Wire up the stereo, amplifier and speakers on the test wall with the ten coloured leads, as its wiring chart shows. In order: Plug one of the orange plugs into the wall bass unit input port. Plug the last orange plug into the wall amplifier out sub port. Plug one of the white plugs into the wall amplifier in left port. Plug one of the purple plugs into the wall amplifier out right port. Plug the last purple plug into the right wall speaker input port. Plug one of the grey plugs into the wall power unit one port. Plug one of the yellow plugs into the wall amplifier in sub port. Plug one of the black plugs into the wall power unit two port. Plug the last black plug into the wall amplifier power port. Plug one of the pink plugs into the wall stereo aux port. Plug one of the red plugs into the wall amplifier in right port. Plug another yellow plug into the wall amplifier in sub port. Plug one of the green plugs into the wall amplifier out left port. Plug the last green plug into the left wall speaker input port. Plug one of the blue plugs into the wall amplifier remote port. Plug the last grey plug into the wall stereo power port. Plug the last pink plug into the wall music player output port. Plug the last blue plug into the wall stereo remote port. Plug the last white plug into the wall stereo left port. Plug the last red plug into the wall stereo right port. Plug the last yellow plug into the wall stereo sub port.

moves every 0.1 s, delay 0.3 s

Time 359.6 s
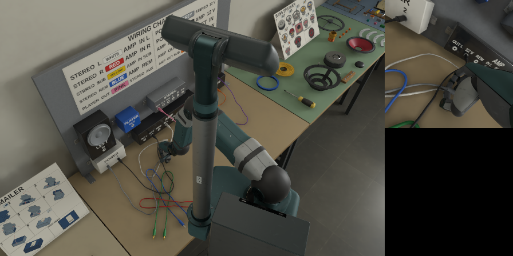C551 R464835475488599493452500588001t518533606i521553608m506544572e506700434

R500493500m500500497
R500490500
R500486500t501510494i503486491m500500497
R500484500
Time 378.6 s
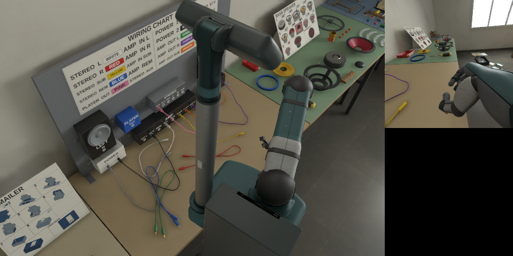C551 R595811482468571563589500545010t517529607i518565608m506543574e591688444

B501500488
R499500501 B508500498
B523500500
B538500498
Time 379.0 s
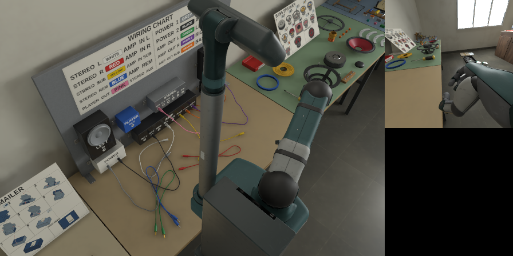C551 R612811475477571567595500532010t517529607i518565608m506543574e603688438

R503502502 B547500497
B549500497
B543500497
B530500497
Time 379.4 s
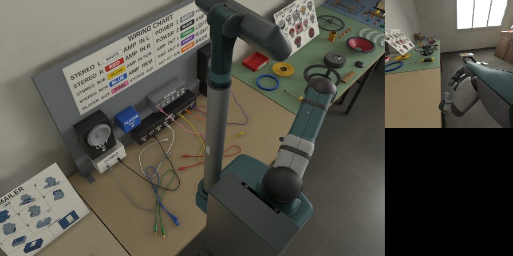C551 R619811481478571567595500532010t517529607i518565608m506543574e610688444

B514500499
hold
hold
hold
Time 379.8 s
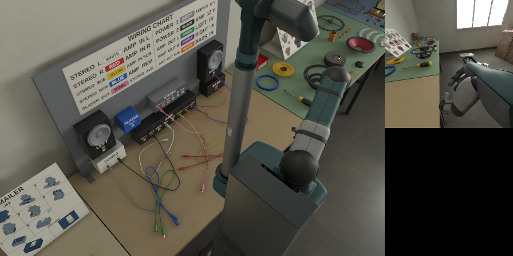C551 R634811494478571567595500531010t517529607i518565608m506543574e623688456

hold
hold
hold
hold
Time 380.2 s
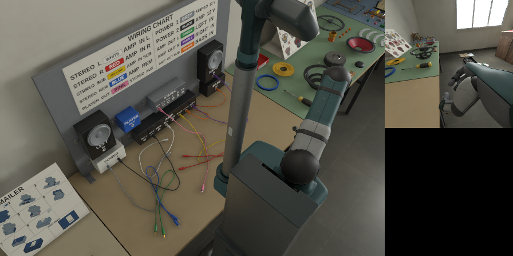C551 R634811494478571567595500531010t517529607i518565608m506543574e624688457

hold
R489500498500498500500
R476500495500495500500
R466500494500493500500
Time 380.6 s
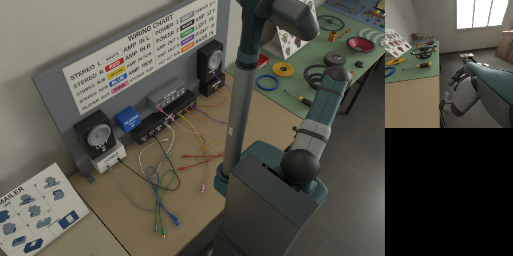C551 R634811494478571567595500531010t517529607i518565608m506543574e624688457

R459500494500491500500
R451500494500488500500
R444499496500486500500
R440499500500484500500
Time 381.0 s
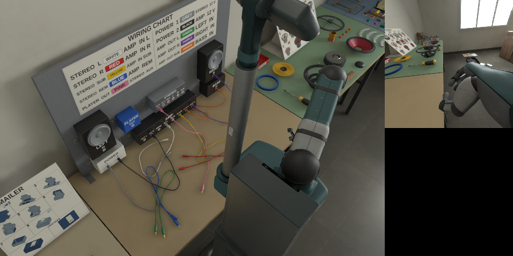C551 R625811492474571566593500537010t517529607i518565608m506543574e619689459

R438500505500483500500
R437500511501483500500
R437500514501483500500
R437500513500483500500
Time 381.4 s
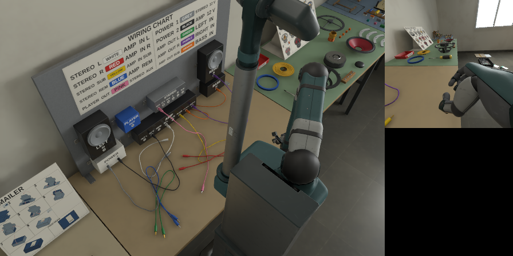C551 R602811490462571559584499554010t517529607i518565608m506543574e605691465

R436499510500483500500
R435499506500483500500
R436499500500484500500
R436499495500484500500
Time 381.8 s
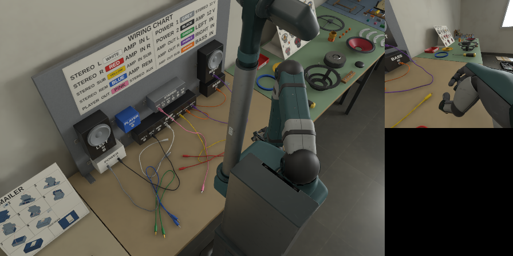C551 R575811495449571548567499574010t517529607i518565608m506543574e584690467

R436500490500484500500
R439500483500484500500
R443499476500485500500
R447499471501485500500
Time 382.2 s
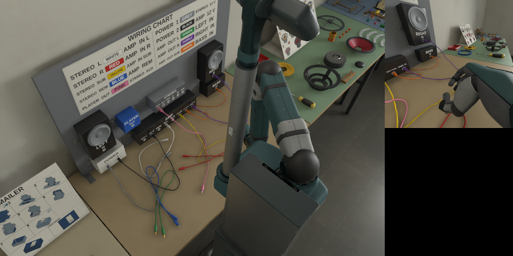C551 R547811495439572534547498588010t517529607i518565608m506543574e564689464

R453500469501486500500
R458503471500488500500
R464507475500490501500
R474515481500492501500
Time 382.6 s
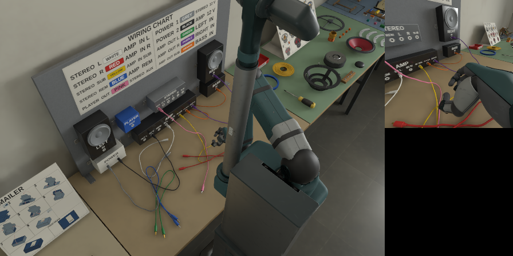C551 R523811485433572520526498597010t517529607i518565608m506543574e547688458

R483522487500495500500
R490523490500497500500
R494520492500498500500
R497514495500499500500
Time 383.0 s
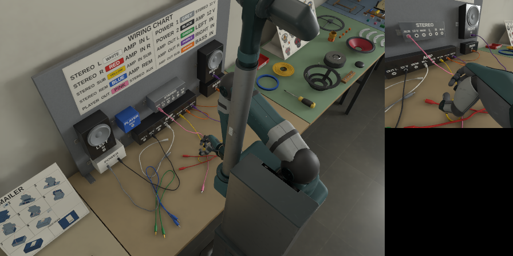C551 R508814474431572509510497599010t517529607i518565608m506543574e535693452

R499509496
R500504497
R500502498500500500500
hold
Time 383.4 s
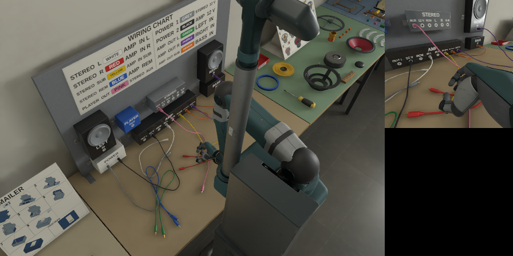C551 R505823471430572507507497600010t517529607i518565608m506543574e532701451

hold
hold
R493503504500499500500
R485506507499499501500
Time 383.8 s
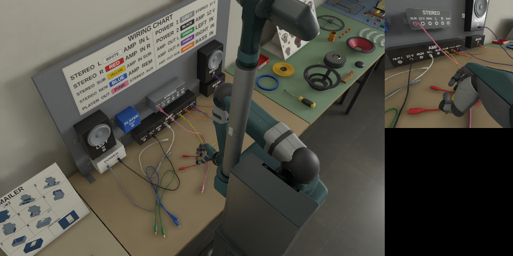C551 R504824470430571506506498600010t517529607i518565608m506543574e531703451

R480508509
R479509511499499501500
R480509510499499501500
R482509509499499501500
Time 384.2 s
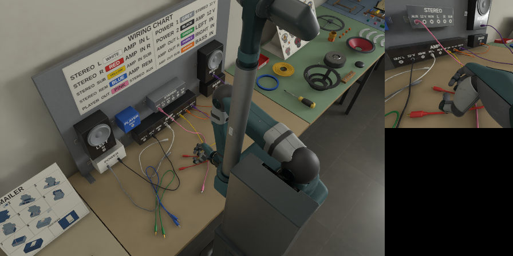C551 R500826472430571505505498600010t517529607i518565608m506543574e530704451

R488511506
R495513503
R499511501
R501508500
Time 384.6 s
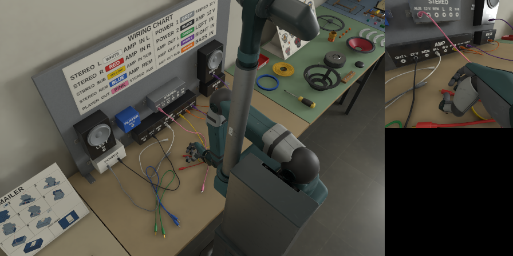C551 R491830476428570503504500600010t517529607i518565608m506543574e528707449

R501504500
hold
Rt500505499i500495500
Rt500505500
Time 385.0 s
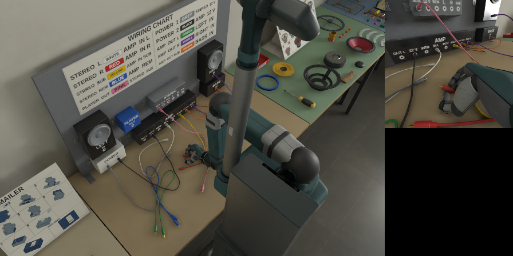C551 R491834477428570503504500600010t517529607i518565608m506543573e528712449

hold
Rt500499500i501495500
Rt499497500
Ri500495500
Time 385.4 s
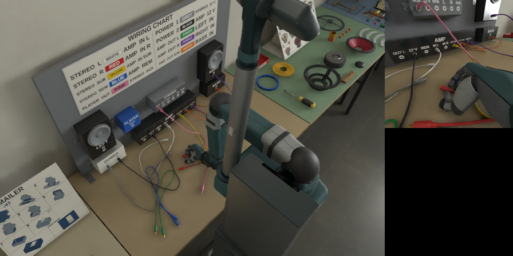C551 R491834477428570503504500600005t518532606i518561607m506543574e528712449

Ri500495500
hold
Ri500500501
Rt500505499i501497498m500500499
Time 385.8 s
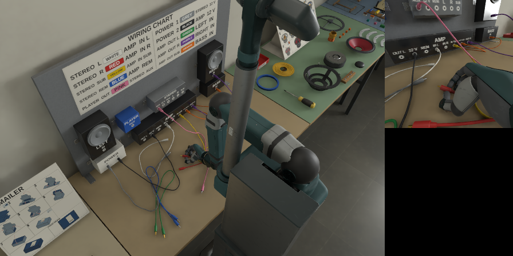C551 R491834477428570503504500600004t518531606i519557608m506543574e528712449

Rt501509497i502493496m500500497
Rt501512495i502490494
Rt501512495i502489494m500500497
R500498500m500500497
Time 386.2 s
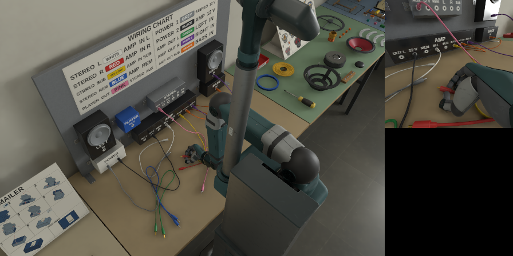C551 R491835477428570503504500600002t518532606i519555608m506543573e528712449

R500495500i501488493m500500497
R500492500t500510495i502489494m500500497
R500490500t500506497i501492496m500500497
R500487500t500505497i499493496m500500497
